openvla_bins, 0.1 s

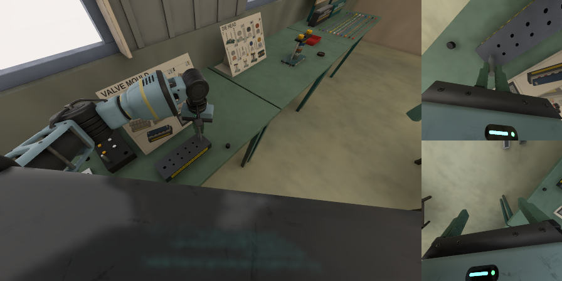R 421 -43 239, 0 56 83, -99 -9 6, 110. L -47 -44 587, 0 58 81, -99 -9 6, 15. Base. Head 6 55. Camera 575, 0 -57 -82

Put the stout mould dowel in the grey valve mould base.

128 128 128 128 128 128 255 128 128 128 128 128 128 0 128 128 128 128 128
